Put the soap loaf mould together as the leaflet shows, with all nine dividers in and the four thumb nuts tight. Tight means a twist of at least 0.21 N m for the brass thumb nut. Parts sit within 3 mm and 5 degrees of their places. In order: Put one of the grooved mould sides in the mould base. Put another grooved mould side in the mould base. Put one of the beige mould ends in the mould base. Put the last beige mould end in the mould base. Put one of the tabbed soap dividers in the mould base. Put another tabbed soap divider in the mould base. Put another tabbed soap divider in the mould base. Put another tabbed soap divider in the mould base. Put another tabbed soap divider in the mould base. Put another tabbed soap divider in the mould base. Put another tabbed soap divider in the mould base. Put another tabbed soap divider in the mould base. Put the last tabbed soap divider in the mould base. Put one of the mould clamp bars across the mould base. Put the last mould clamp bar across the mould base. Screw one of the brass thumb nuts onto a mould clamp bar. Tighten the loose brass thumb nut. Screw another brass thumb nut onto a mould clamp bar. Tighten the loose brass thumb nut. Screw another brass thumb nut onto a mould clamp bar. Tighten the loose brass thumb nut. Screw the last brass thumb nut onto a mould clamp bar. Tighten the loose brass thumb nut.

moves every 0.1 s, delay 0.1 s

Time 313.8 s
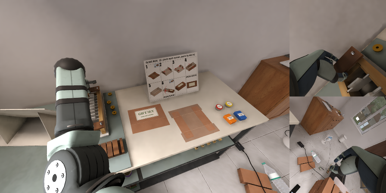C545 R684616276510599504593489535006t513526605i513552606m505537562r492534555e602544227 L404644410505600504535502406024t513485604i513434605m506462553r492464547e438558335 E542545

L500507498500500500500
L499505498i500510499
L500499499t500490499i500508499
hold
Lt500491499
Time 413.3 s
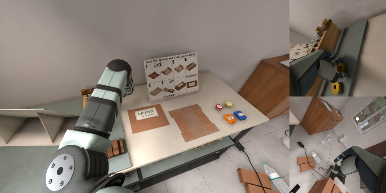C545 R684616276510599503593489536006t513526605i513552606m505537562r492534555e601544226 L444664388501600501598500478033t513484604i520438605m505438605r492466555e476561339 E542545

Lt500497500i500504500m500505500
Lt500497500i500504500m500505500
Lt499496500i500504500m500505500
Li500504500m499500500
Lt500501500i500502500m500499500
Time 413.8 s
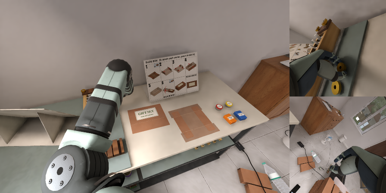C545 R684616276510599503593489536006t513526605i513552606m505537562r492534555e601544226 L444664388501600501598500478024t513480604i520443605m505443606r492466555e476561339 E542545

Lt500496499m500503499
Lt501490498i499503499m500506498r500500498
Lt501492498i499502499m500505498
Lt501492498i499503499r500500498
Lr500500498
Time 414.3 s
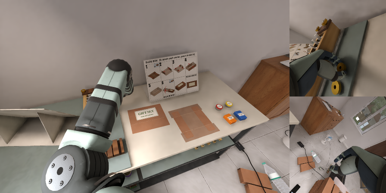C545 R684616276510599503593489536006t513526605i513552606m505537562r492534555e601544226 L444664388501600501598500478023t513479604i520444605m505444605r492466553e476561339 E542545

Lt500492498r500500498
Lm500505499r500500498
Li500504499r500500498
L500495497500498500500
L501487495500495500500r500500498
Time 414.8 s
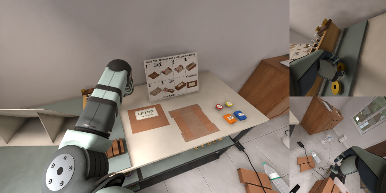C545 R684616276510599503593489536006t513526605i513552606m505537562r492534555e601544226 L444663387501600501598500479022t513479604i520444605m505444605r492466550e476560339 E542545

L502480490500491500500t500491498r500500498
L504476485500487500500
L505476482500483500500r500499498
L505476481500482500500
L505476481500482500500t500490498i499504499m499506498
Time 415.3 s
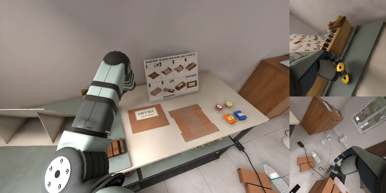C545 R684616276510599503593489536006t513526605i513552606m505537562r492534555e601544226 L446652380500600501600500503022t513479604i520444605m506444606r492465548e476551336 E542545

L505476481500482500500t500489498i499505499r500499499
L504477481500482500500t500488498m500507498
L503477480499482500500t500488497
L503477480499482500500m500507497
L503477479500482500500
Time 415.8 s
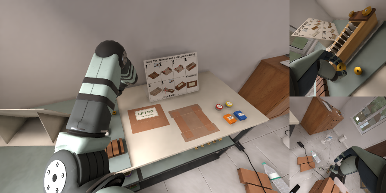C545 R684616276510599503593489536006t513526605i513552606m505537562r492534555e601544226 L449639370500600501592500539022t513479604i520444605m505444606r492464547e473542332 E542545

L502477477500482500500
L502476474499483500500
L498476468499484500500
L493479460500484500500e480476484
L487489459500486500500
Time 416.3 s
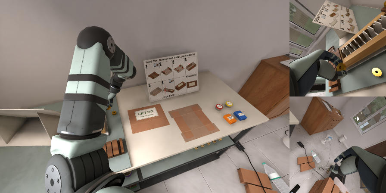C545 R684616276510599503593489536006t513526605i513552606m505537562r492534555e601544226 L447627353500600501576499565022t513479604i520444605m505444605r492464547e465530326 E542545

L482503465499488500500
L481512474499490500500
L485512482499492500500
L490510488500495500500
L495509493500498500500
